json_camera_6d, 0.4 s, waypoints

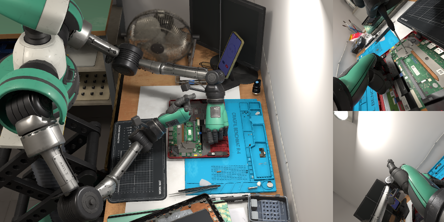R 61 -70 1579, 28 -88 38, 90 11 -42, 0, tips 54 100 77, 23 46 56, 5 45 53, -12 42 46, -29 41 43. L 156 99 1698, 5 72 69, 3 -69 72, 1, tips 18 -35 106, 18 -59 108, 7 -43 74, -10 -40 65, -21 -39 59. Base. Camera 1246, -6 -73 -68
{"right": {"position": [0.061, -0.070, 1.579], "rotation": [-0.330, -0.464, -0.822, 0.901, 0.106, -0.421], "gripper": 0.000, "thumb": [0.054, 0.100, 0.077], "index": [0.023, 0.046, 0.056], "middle": [0.005, 0.045, 0.053], "ring": [-0.012, 0.042, 0.046], "little": [-0.029, 0.041, 0.043]}, "left": {"position": [0.156, 0.099, 1.698], "rotation": [-0.998, 0.016, 0.060, 0.033, -0.690, 0.723], "gripper": 0.001, "thumb": [0.018, -0.035, 0.106], "index": [0.018, -0.059, 0.108], "middle": [0.007, -0.043, 0.074], "ring": [-0.010, -0.040, 0.065], "little": [-0.021, -0.039, 0.059]}, "base": [0.000, 0.000, 0.000]}

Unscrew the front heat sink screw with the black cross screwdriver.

{"right": {"position": [0.046, -0.066, 1.581], "rotation": [-0.219, -0.422, -0.880, 0.976, -0.107, -0.192], "gripper": 0.000, "thumb": [0.055, 0.100, 0.077], "index": [0.023, 0.048, 0.055], "middle": [0.005, 0.047, 0.052], "ring": [-0.013, 0.043, 0.045], "little": [-0.029, 0.042, 0.044]}, "left": {"position": [0.157, 0.103, 1.703], "rotation": [-0.998, 0.014, 0.056, 0.030, -0.696, 0.717], "gripper": 0.003, "thumb": [0.018, -0.035, 0.106], "index": [0.017, -0.062, 0.111], "middle": [0.006, -0.044, 0.075], "ring": [-0.010, -0.040, 0.066], "little": [-0.021, -0.038, 0.059]}, "base": [0.000, 0.000, 0.000]}
